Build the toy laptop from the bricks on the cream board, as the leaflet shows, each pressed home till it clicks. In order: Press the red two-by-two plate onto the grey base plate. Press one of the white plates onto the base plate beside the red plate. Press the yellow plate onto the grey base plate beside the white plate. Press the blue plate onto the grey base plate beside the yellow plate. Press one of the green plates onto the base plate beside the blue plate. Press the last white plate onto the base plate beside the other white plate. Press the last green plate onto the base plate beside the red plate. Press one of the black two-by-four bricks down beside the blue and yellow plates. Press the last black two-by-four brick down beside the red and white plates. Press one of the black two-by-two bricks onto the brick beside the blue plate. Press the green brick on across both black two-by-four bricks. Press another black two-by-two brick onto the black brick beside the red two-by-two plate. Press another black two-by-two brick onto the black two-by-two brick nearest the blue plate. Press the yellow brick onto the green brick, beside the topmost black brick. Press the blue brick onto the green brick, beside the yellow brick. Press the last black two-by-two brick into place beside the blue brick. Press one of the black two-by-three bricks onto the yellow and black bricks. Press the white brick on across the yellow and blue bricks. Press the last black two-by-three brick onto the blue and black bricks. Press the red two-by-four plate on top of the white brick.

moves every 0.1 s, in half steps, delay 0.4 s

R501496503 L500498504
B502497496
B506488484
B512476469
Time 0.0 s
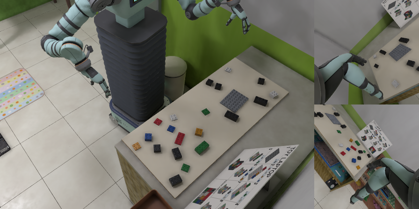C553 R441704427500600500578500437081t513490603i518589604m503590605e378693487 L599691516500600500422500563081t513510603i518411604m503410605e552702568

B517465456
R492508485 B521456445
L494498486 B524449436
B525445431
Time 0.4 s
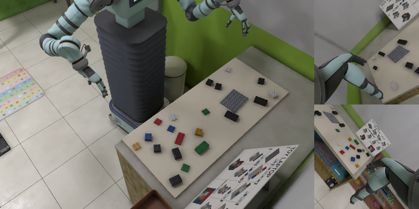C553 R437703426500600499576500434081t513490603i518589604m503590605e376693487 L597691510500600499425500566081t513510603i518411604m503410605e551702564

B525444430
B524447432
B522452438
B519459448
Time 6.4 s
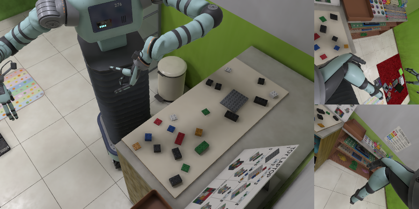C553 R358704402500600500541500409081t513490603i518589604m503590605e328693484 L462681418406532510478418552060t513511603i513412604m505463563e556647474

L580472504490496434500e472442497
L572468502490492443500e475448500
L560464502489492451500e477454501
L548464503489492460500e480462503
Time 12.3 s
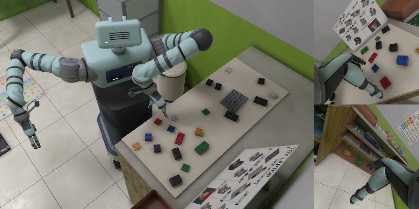C553 R358765402500600500541500409081t513490603i518589604m503590605e328721493 L503738422500600500417500556056t513508604i513416605m505463563e547665462

L501548507500500500500t500496495i500504497
L501532507t500499499i500499500
L500516504t500496500i501506499m500500499
Lt500499500i500502500m499500500
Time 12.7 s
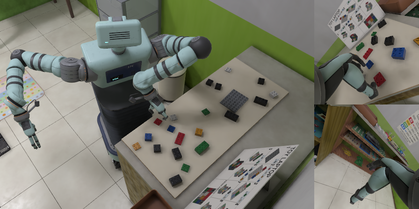C553 R358765402500600500541500409081t513490603i518589604m503590605e328721493 L503751423500600500417500556032t513492594i513431593m505463563e546671456

L502498501i500501500m499500500
Lm500500501
hold
Lm501500500
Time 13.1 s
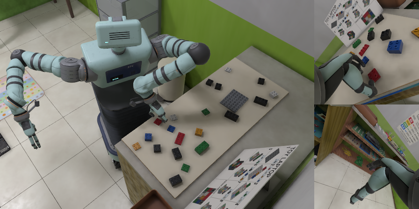C553 R358765402500600500541500409081t513490603i518589604m503590605e328721493 L503757424500600500417500556027t513488591i513434591m505463562e545675452

L501502503t500499500i500501500
L501510503
L501516503
L501516503
L503516504
L503518504
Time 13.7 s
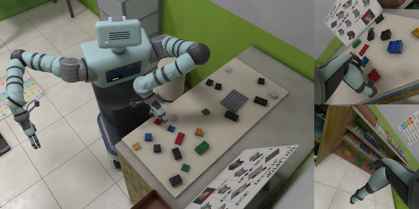C553 R358765402500600500541500409081t513490603i518589604m503590605e328721493 L503758424500600500417500556027t513488591i513434592m506463563e545676452

L501514503
L501508503
L501504503
L501504503
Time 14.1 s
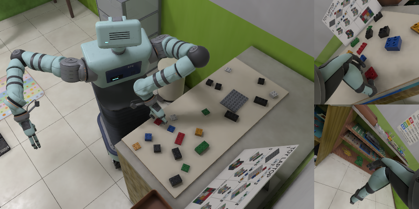C553 R358765402500600500541500409081t513490603i518589604m503590605e328721493 L503761424500600500417500556026t513487591i513434592m506463563e545678450

hold
hold
hold
Lt501496500i501505500
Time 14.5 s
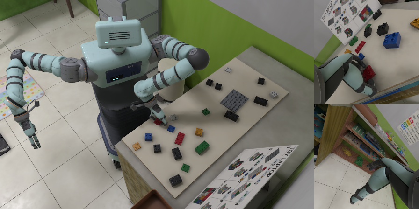C553 R358765402500600500541500409081t513490603i518589604m503590605e328721493 L503764424500600500417500556026t513487591i513435592m506463563e545680449

hold
hold
L499502502t500497500i500504501
Li500504501
Li500504501
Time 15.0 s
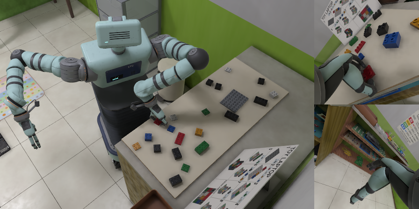C553 R358765402500600500541500409081t513490603i518589604m503590605e328721493 L503764424500600500417500556024t513486590i514436591m506463563e544680448

Li500502501
L501502503i500502500m500500499
Lm500500497
Lt500498500i500503500
Lm500500497
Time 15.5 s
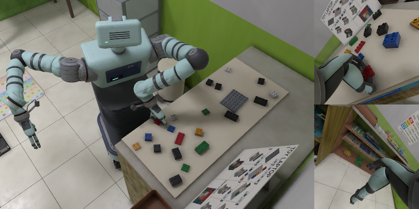C553 R358765402500600500541500409081t513490603i518589604m503590605e328721493 L503764424500600500417500556018t513483590i514440591m506463563e544680448

Lm500500497
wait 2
L501496503
L501490503
L501484503
L501482503t501497499i501504499m500500499
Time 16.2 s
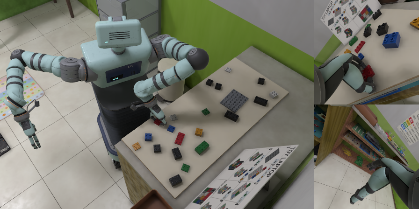C553 R358765402500600500541500409081t513490603i518589604m503590605e328721493 L503764424500600500417500556017t513482590i514441591m506463557e544680448

L501480503
L501480503
L501480503
L501480503
